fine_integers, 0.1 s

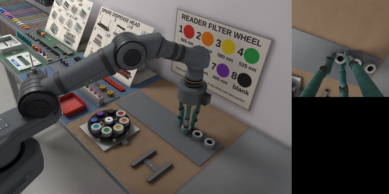R 562 -393 23, 1 0 -100, 67 -74 1, 36. Base. Camera -197 -570 705, 73 35 -59, 44 -90 3
56196,-39286,2275,29283,11199,81,3631,0,0,0

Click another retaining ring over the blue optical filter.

56195,-39287,2802,29280,11208,70,2755,1,0,0
